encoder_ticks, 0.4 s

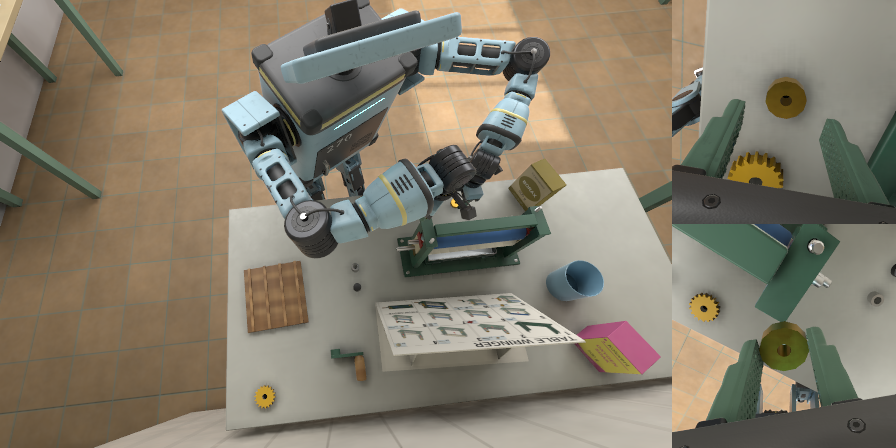R joints 117 14 -83 91 -75 100 -115, 425 -14 1173, -1 -1 -100, 25 -97 0, 34. L joints 112 47 -118 114 -93 67 126, 409 227 932, 0 -1 -100, 86 -51 0, 58. Torso joints 494. Base. Camera 577 -403 1962, -31 21 -93, 60 80 -2
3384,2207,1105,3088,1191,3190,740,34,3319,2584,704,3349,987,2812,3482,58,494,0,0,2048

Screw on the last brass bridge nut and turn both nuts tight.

3393,2200,1075,2939,1170,3195,599,26,3321,2584,704,3350,987,2813,3482,58,494,0,0,2048
